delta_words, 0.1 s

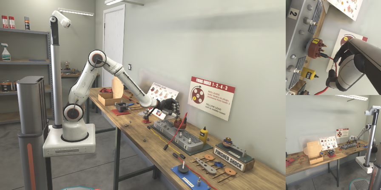R 307 483 1239, 90 36 -23, 26 -3 97, 17, tips 24 40 155, 24 94 157, 9 62 105, -14 57 94, -30 55 85. Base. Camera 681, 2 27 96, 100 -8 0

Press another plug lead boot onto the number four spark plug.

R left 22 up 1 near 39 ccw 3 tipleft 1 open 1i500500500m500500500r500501500l500501499 B500500500
